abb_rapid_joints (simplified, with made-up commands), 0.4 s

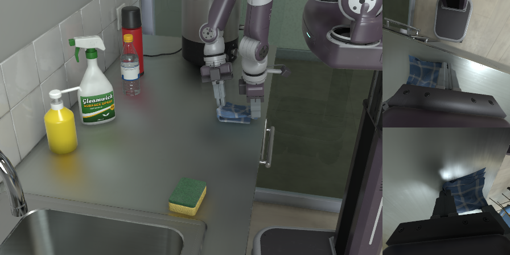R joints -20 43 59 55 37 32 -98, 386 7 22, -19 28 -94, -98 6 21, 4. L joints -11 16 78 84 60 13 -49, 280 103 43, -10 -17 -98, 0 99 -17, 2. Torso joints 911. Camera 373 1332 709, 7 -86 -51, -100 -9 1
T_ROB_R: MoveAbsJ [-20.1,43.3,59.4,55.2,37.1,32.5,-97.9], v10, fine, tool0;
T_ROB_R: g_MoveTo 3.6;
T_ROB_L: MoveAbsJ [-11.2,16.2,77.5,83.8,59.8,12.5,-48.8], v10, fine, tool0;
T_ROB_L: g_MoveTo 1.6;
Set_torso [910.6];

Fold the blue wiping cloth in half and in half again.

T_ROB_R: MoveAbsJ [-20.1,43.3,59.5,55.1,37.2,32.3,-97.9], v10, fine, tool0;
T_ROB_R: g_MoveTo 5.8;
T_ROB_L: MoveAbsJ [-9.8,18.0,82.0,78.1,61.1,12.4,-51.4], v60, fine, tool0;
T_ROB_L: g_MoveTo 0.0;
